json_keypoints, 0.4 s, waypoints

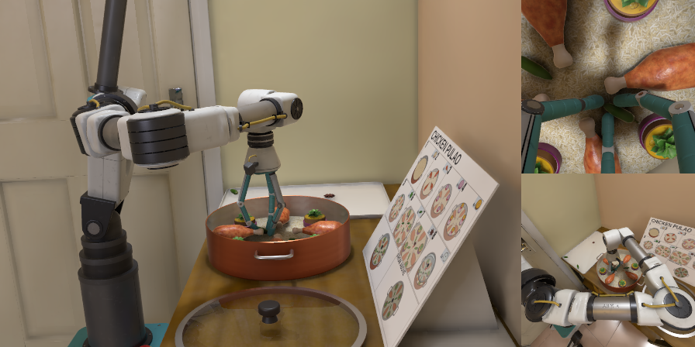R 462 -206 45, 0 0 -100, -69 72 0, 15, tips 0 -13 199, 12 7 199, -13 7 199. Base. Camera 564 -1601 549, -7 96 -25, 100 6 -7
{"arm": {"points": [462.7, -205.9, 165.0, 474.6, -218.6, 45.0, 450.2, -193.4, 45.0], "thumb": [0.0, -12.7, 199.2], "index": [12.1, 7.3, 199.4], "middle": [-13.1, 7.3, 198.9]}, "base": [0.0, 0.0, 0.000]}

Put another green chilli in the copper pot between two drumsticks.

{"arm": {"points": [462.5, -206.5, 168.1, 475.8, -220.7, 48.0, 448.6, -192.5, 48.1], "thumb": [0.0, -14.9, 199.3], "index": [14.5, 8.5, 199.9], "middle": [-15.4, 8.4, 199.1]}, "base": [0.0, -0.1, 0.000]}
